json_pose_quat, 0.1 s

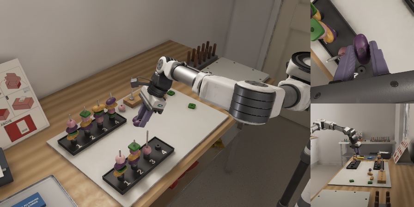R 711 213 974, 26 33 -91, 78 -62 0, 24. Base. Camera 304 924 1643, 36 -73 -58, -88 -47 5
{"arm": {"position": [0.711, 0.213, 0.974], "rotation": [0.095, -0.879, -0.426, -0.195], "gripper": 0.024}, "base": [0.000, 0.000, 0.000]}

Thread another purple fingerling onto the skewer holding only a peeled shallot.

{"arm": {"position": [0.697, 0.221, 0.990], "rotation": [0.110, -0.840, -0.497, -0.187], "gripper": 0.021}}
